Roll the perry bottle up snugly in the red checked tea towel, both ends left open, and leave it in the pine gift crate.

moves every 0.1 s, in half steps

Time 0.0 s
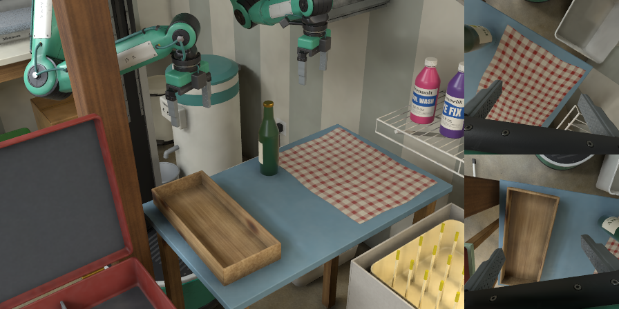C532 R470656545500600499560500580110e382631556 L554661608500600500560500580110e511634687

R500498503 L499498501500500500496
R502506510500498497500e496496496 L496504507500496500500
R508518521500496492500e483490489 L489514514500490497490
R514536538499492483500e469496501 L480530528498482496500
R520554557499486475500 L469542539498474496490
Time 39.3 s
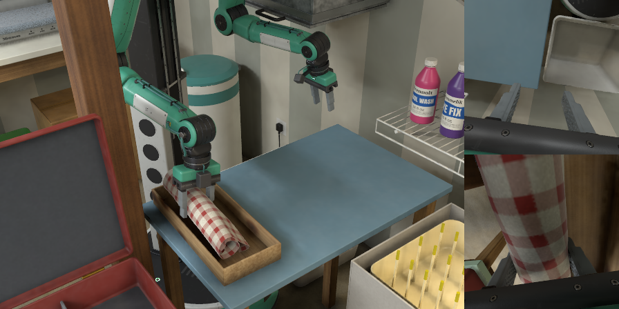C532 R471711514493598482584515552063e410638589 L569702638518598507447504584060e495645702

R517530513506500488500
R521520515508500487500
R523512518508500487500
R523506518506500488500
R519504516504500492500
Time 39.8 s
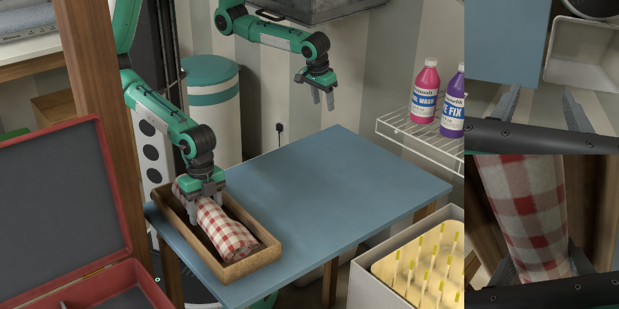C532 R477717517504599488585502553063e412639589 L569702638518598507447504584060e495645702

R516502515502500496500
R511500512500500497500
R506500505
R502498503
hold
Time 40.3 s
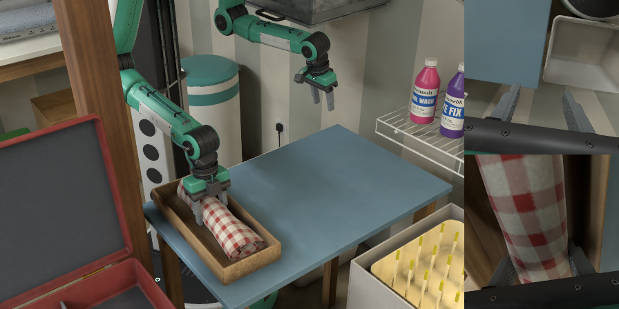C532 R480719519507599489585500553063e413640590 L569702638518598507447504584060e495645702

hold
hold
R498498501
hold
R498500501
hold
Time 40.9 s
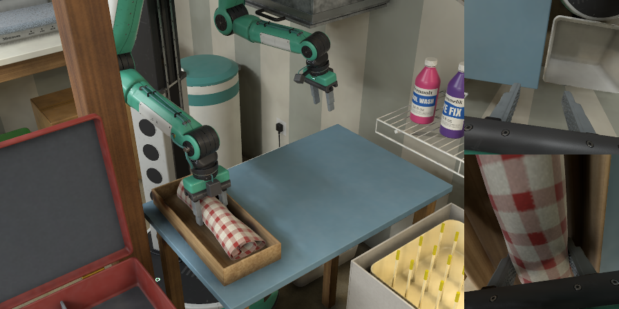C532 R480719519507599489585500553063e413640590 L569702638518598507447504584060e495645702

R498500501
hold
hold
R494500499500500500510
R490498497500500500517
hold
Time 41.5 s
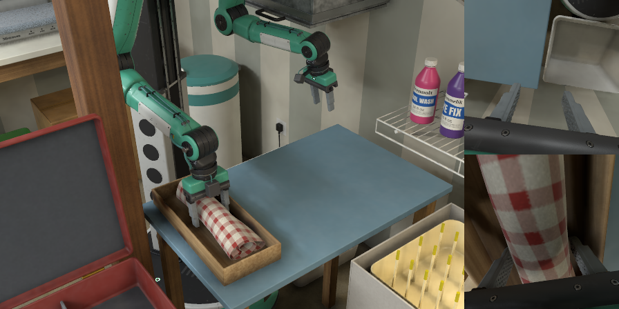C532 R479719519507599489585500553080e413639590 L569702638518598507447504584060e495645702

R497494500
R498480501
R500462503
R497442510
R496430515500500500487
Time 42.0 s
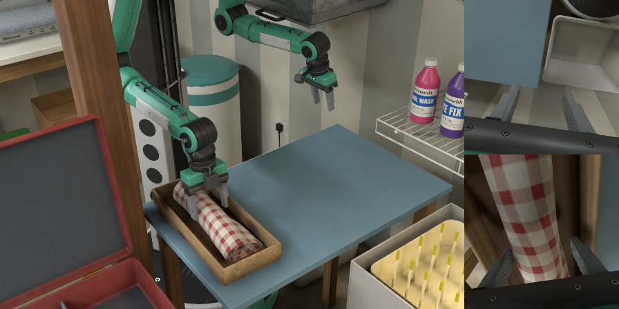C532 R479711519507599489585500553080e411638591 L569702638518598507447504584060e495645702

R499436523
R503452528500500500473
R512474523
R520492517500500500476
R521504515
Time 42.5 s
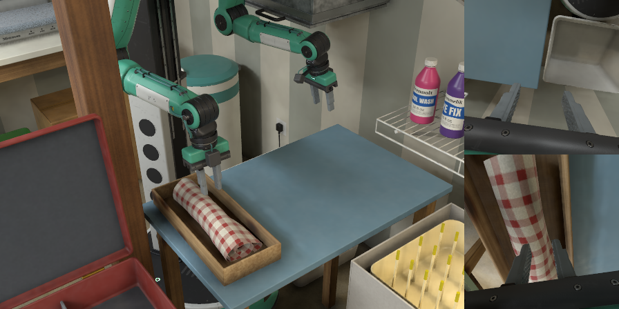C532 R481701525507599489585500553022e410637595 L569702638518598507447504584060e495645702

R515512511
R504522505
R490526497500500503500
R475518486496500505500
R465506479494500509500
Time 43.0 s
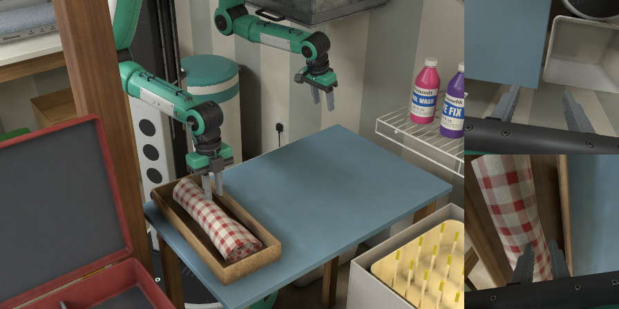C532 R481705525505599488585503553022e411638595 L569702638518598507447504584060e495645702

R458504476493500510500
R457504475493500510500
R454502474494500512500
R454504474495500511500
R459504478494500509500
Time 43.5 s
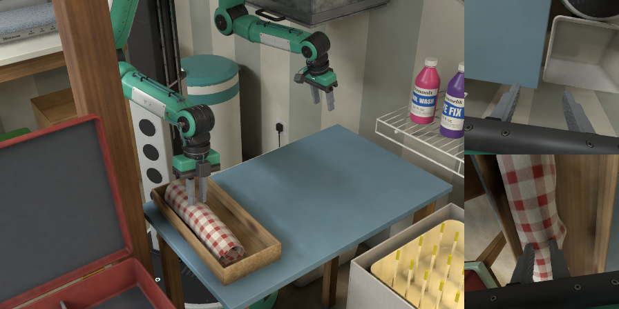C532 R470705518494598482584515553022e407637592 L569702638518598507447504584060e495645702

R467500482493500508497
R475502486495500506496
R481504491498500504500
hold
hold
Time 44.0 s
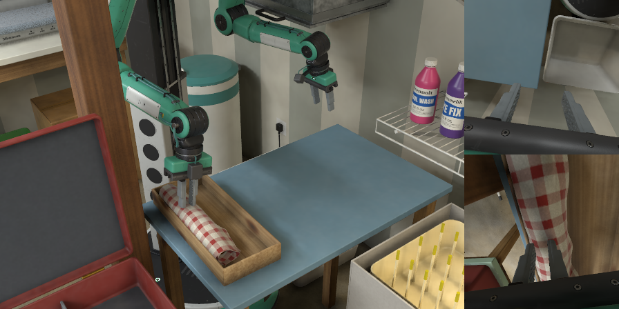C532 R465704515490597479583520552018e405636591 L569702639518598507447504584060e495645702

hold
L497498500
R493506498500500503503
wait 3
R496504501
R496500501
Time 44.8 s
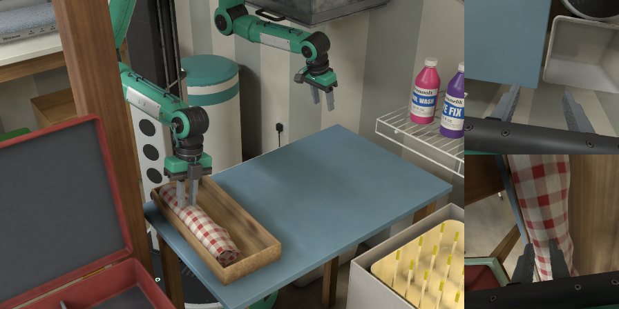C532 R465704515489597479583520552021e405636591 L569702638518598507447504584060e495645702

R497494500500500500506
R500478503
R508460507499500498525
R526448518500500497500
R544442530505500494527
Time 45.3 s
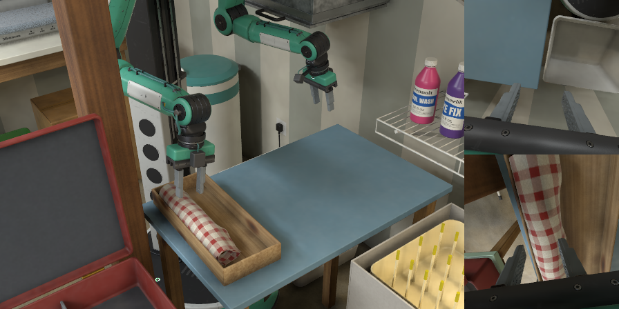C532 R469695517491598480583518552058e405636592 L568702638518598507447504584060e495645702

R560442538507500490500
R565446542506500488517
R553458535506500491500
R538472524505500494500
R518486511
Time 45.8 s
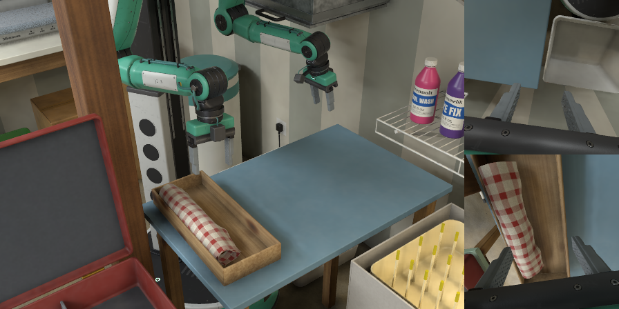C532 R483684526499599485584509553085e412638595 L569702638518598507447504584060e495645702

hold
R498498501
hold
hold
hold
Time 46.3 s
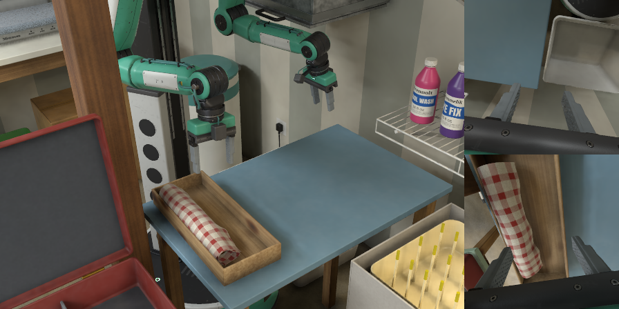C532 R483683526499599485584509553085e413638595 L569702638518598507447504584060e495645702

hold
hold
hold
hold
hold
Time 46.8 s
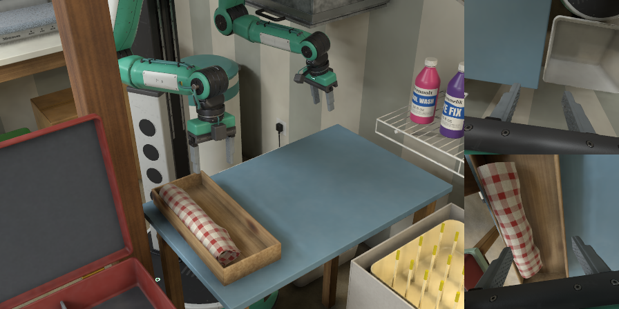C532 R483683526499599485584509553085e413638595 L569702638518598507447504584060e495645702

done
